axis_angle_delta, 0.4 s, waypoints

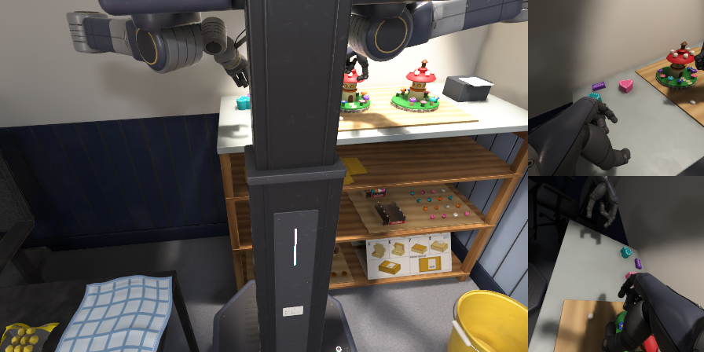R 395 -278 1009, 0 0 -100, 48 88 0, 29, tips 17 15 109, 17 76 108, 6 43 74, -10 40 66, -21 39 59. L 368 23 1002, -4 -43 -90, -100 9 0, 32, tips 15 -14 125, 15 -80 126, 7 -43 74, -10 -40 66, -22 -39 60. Base. Camera -568 82 1303, 83 -6 -55, -9 -100 -3

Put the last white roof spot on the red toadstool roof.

right position: 0.2 0.1 -2.4; rotation: -0.01 0.03 -1.00 3.8; gripper: 1.7; thumb: 0.0 0.7 -0.2; index: 0.0 -0.8 0.0; middle: 0.0 0.0 0.0; ring: 0.0 0.0 0.0; little: -0.1 0.0 0.0
left position: 0.0 0.0 0.0; gripper: 3.2; thumb: 0.0 0.0 0.0; index: 0.0 0.0 0.0; middle: 0.0 0.0 0.0; ring: 0.0 0.0 -0.1; little: 0.0 0.0 0.0
base: 0.0 0.0 0.0
